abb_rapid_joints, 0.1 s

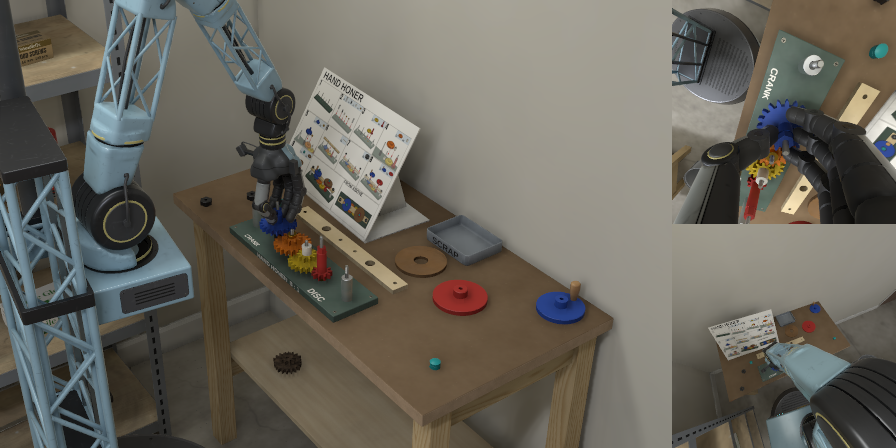R joints -5 13 11 139 -7 29 -4, 459 106 102, 1 -1 -100, 90 44 1, 15, tips 0 -18 176, 30 11 176, 0 20 179, -30 10 176. Torso joints 494. Base. Camera -332 -1745 1321, 39 76 -53, 89 -46 0
MoveAbsJ [-5.4,12.7,10.8,138.7,-6.7,28.5,-4.3], vmax, fine, tool0;
g_MoveTo 15.2;
Set_thumb [0.0,-18.3,176.3];
Set_index [30.3,10.9,176.1];
Set_middle [0.0,20.3,178.7];
Set_ring [-30.3,9.8,175.9];
Set_torso [494.0];
Set_base [0.0,0.0,0.0];

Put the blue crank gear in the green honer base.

MoveAbsJ [-5.8,13.7,10.5,139.0,-7.3,27.1,-3.7], vmax, fine, tool0;
g_MoveTo 0.4;
Set_thumb [0.0,-11.1,173.3];
Set_index [30.3,11.9,176.1];
Set_middle [0.0,7.4,173.8];
Set_ring [-30.3,10.8,175.9];
Set_base [0.2,0.0,0.0];
